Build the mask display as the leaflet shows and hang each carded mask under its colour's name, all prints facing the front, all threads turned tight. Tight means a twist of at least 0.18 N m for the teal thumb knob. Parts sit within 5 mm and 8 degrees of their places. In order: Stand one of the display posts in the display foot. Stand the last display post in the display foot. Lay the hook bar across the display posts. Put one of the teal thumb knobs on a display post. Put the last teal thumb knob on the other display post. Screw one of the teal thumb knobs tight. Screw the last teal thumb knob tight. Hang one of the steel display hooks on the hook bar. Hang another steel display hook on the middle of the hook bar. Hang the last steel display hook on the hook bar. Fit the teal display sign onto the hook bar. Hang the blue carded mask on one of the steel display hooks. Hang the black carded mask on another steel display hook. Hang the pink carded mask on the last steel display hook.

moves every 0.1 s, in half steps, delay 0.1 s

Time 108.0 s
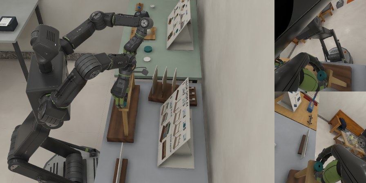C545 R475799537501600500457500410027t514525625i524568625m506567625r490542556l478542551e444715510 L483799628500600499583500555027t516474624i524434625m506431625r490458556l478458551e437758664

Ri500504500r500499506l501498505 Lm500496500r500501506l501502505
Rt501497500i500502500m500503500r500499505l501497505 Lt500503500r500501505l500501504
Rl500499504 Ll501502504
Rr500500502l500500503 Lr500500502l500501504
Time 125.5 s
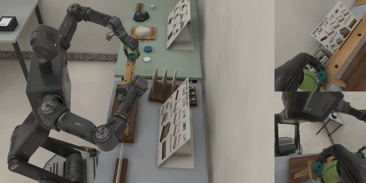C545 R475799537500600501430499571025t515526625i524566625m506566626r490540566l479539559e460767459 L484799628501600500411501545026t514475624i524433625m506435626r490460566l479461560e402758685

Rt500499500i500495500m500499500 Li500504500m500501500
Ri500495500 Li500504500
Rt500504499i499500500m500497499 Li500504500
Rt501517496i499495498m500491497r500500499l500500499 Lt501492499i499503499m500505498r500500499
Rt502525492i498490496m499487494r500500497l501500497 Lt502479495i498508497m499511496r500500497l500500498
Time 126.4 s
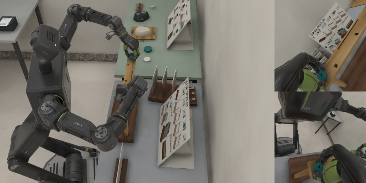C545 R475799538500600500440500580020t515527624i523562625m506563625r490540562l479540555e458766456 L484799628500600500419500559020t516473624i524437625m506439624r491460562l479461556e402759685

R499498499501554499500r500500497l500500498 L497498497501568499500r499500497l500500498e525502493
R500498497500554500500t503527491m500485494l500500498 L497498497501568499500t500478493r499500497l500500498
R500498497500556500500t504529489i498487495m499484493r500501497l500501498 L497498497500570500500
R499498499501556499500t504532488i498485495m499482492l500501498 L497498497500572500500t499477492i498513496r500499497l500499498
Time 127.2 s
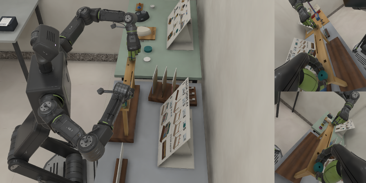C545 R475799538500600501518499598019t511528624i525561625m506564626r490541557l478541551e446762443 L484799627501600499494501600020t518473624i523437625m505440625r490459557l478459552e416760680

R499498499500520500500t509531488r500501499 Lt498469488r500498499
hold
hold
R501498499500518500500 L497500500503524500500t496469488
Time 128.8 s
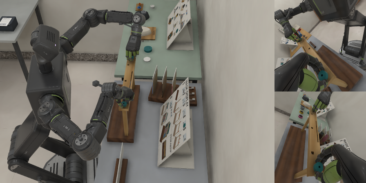C545 R475799538501600501560498580019t513528624i525561625m506563626r489543556l478541551e444758443 L484799627500600499536501593020t517473624i523437625m505441625r490457556l478458551e426760674

R500498497500526500500
R500498497499514499500 Lt491469488
hold
R500498497499502501500t513532487i495484494
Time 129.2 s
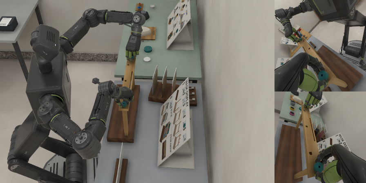C545 R475799538501600501567498574019t513528624i525561625m506563626r489543556l478541551e444757443 L484799627500600499536501593020t516473624i523437625m505440625r490457556l478458551e426760674

hold
hold
R500498497499528499500
R500498497500552500500
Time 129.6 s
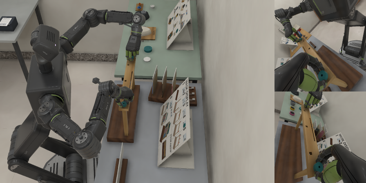C545 R475799538501600501572499570020t513528624i524563625m506563625r489543556l478541551e445756444 L484799627500600499536501593020t515473624i523437625m505440625r490457556l478458551e426760674

R500498497500540500500
hold
Rt514532487m499486493
hold
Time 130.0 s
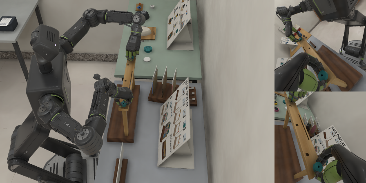C545 R475799537501600501582499557019t513528624i523563625m505561625r489543556l478541551e446754446 L484799627500600499535500594020t514473624i523437625m505440625r490457556l478458551e426760674

hold
hold
R497498500 Lt493470488
hold
R497498503
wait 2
Rt512525492i498486495m500490496 Lt496477492i499512496m500509496
Rt504509499i499495499m500496499 Lt498492498i500504499m500503499
R497498500t500499500i500501500m500501500 Lt500501500i500499500m500499500
Rt500497500i500503500m500503500 Lt499503500i499497500m500497500
Rt501496500i500505500m500505500 Lt499505500i499495500m500495500
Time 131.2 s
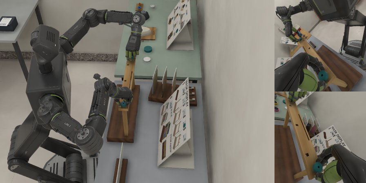C545 R475799537501600501583499556022t512525624i523564626m505562625r489543556l478541551e446754446 L483799627500600499536500593023t515475624i524435626m505439625r490457556l478458551e426760674

Rt503491500i500512500m500513500r500499502l500499501 Lt500509500i500489500m500485500r500502504l500501504
Rt503493500i500509500m501511500r500498506l501498505 Lt501506500i501492500m501484500r500501504l500501503
Rt502497500m501507500r500499504l500499504 Lt501502500i501496500m501491500r500502507l501502506
Lm501499500l501501503
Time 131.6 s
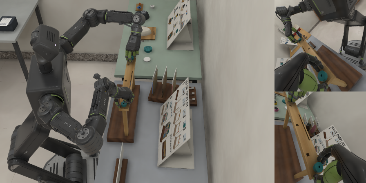C545 R475799538501600501583499556041t514518624i523574625m506574625r490541560l478540554e446754446 L483799628500600499536500593043t515482624i524425626m506424625r490458559l478459554e426760674

Rr500500502l500500502 Lr500500503l500500503
R499496499t500501500 L499496499t500499500m500502500r500500502l500500502
R497480500 L497482500r500500502
R499462499r500500502l501500502e493480502 L497464500t500495500i500506500m500505500r500501502l501501502
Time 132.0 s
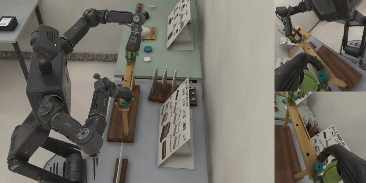C545 R475799537501600501583499556040t515519624i523574625m506574625r490541563l478540557e446753446 L483799628500600500536500593041t515481624i524426626m506425625r490459564l478460558e426759674

R508454491501500496500 L494446497m500505500
R515456484505500491500r500500502 L493438496t500496500m500505500
R522466477508498491500l500500501 L497444497t500498500i500502500m500502500
R523480478507498493500 L501458499t501488497i499507498m500506498r500499498l500499498e505478488
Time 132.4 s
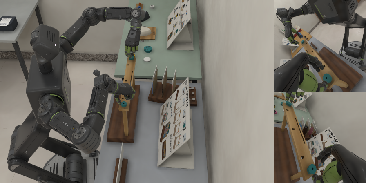C545 R478790536505600503583494556040t515519624i523575625m506574625r490541565l479540559e442752443 L483788628501600499536500593031t515477624i524431626m506431625r490460566l479461560e427755672

R515490487r500499501 L501476501t500496499i500503499m500503499r499500500l500499500
R504494496500500497500 Lt500501500i500498500m500499500r500500501l500500501
Lt499505502m500497501
R497498500
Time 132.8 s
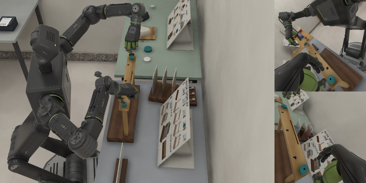C545 R481788533507600505582491557040t515519624i523575625m506574625r490540566l478540559e441753442 L483784628500600500536500593025t515473623i524433625m506433625r490460566l479461560e427753671

hold
hold
B500501498
B502502490
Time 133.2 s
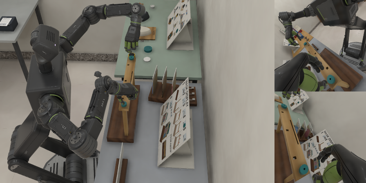C545 R481788533508600505582491556040t515519624i523575625m506574625r490540566l478540559e441753442 L484784627500600500537500593028t515475625i524431625m506432625r490460566l479461560e427753671

B504504479
B506507468
B508510459
B511512449
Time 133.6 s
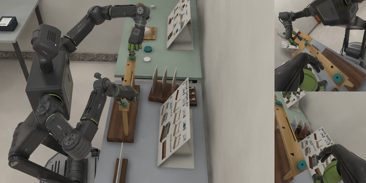C545 R481788527508600505587491549040t515519624i523575625m506574625r490540566l478540559e432753440 L492784621500600500545500589028t515475625i524431625m506432625r490460566l479461560e440753669

B512513441
B513514435
B515515429
B516516425
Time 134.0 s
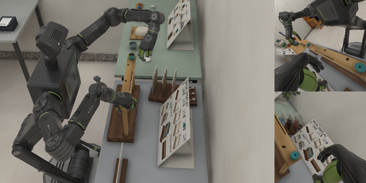C545 R478788514509600503595491531040t515519624i523575625m506574625r490540566l478540559e414753438 L507784604500600500561500579028t515475625i524431625m506432625r490460566l479461560e466753662

L499498499 B516516421
B516516422
B516517422
B515516425
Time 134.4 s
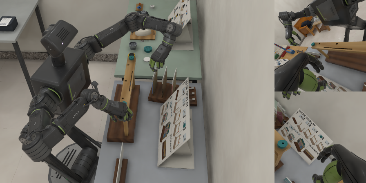C545 R471788497509600500599491505040t515519624i523575625m506574625r490540566l478540559e392753440 L523784577500600500580500560028t515475625i524431625m506432625r490460566l479461560e495753645

B514515429
B513514434
B512513440
B511511448
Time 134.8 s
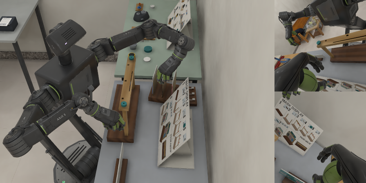C545 R463788487509600499599491486040t515519624i523575625m506574625r490540566l478540559e373753447 L530784554500600500590500543028t515475625i524431625m506432625r490460566l479461560e516753627

B509510457
B506507467
B504505478
B502503489
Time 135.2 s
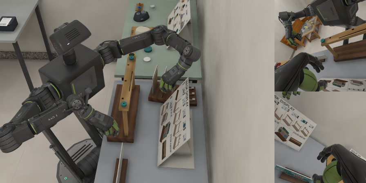C545 R459788483509600498597491477040t515519624i523575625m506574625r490540566l478540559e364753451 L531784544500600500593500536028t515475625i524431625m506432625r490460566l479461560e526753615

hold
hold
hold
hold
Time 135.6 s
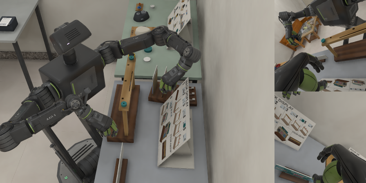C545 R459788483509600498597491477040t515519624i523575625m506574625r490540566l478540559e364753452 L531784544500600499594500535028t515475625i524431625m506432625r490460566l479461560e526753615

L503508514498496496500
L510518531497492492500
L518528552494486486500
L522534567492482482500
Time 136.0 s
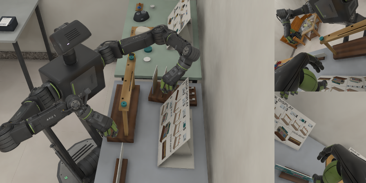C545 R459788482509600498597491477040t515519624i523575625m506574625r490540566l478540559e364753452 L534788550506600497591495541028t515475625i524431625m506432625r490460566l479461560e526756624

L526536581489478479500
L525534588489476479500
L525528591488474481500
L525524594488474483500
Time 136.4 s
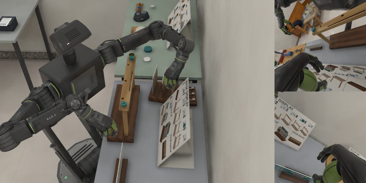C545 R459788483509600498597491477040t515519624i523575625m506574625r490540566l478540559e364753452 L542796570524597491579486560028t515475625i524431625m506432625r490460566l479461560e519764647

L525520594488474486500
L528518594488474489500
L530518591488474495500
L533522591490474499500
